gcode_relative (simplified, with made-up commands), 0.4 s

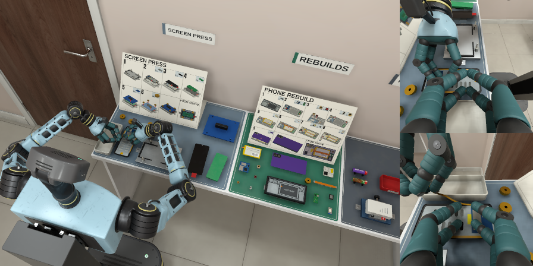R 521 43 41, 0 80 -60, 100 1 0, 15, tips 19 -16 131, 19 16 131, -19 16 131, -19 -16 131. L 459 75 88, 0 -72 -69, -100 0 0, 0, tips 19 8 130, 19 -5 130, -19 -8 131, -19 6 131. Base. Camera -231 -473 1399, 53 12 -84, 27 -96 3

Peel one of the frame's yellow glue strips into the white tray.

T1 G91 G1 X10.6 Y-5.4 Z25.1 A-3.5 B-0.1 C0.0 S15.6
T2 G91 G1 X18.8 Y9.1 Z53.7 A0.0 B0.0 C0.0 S0.4
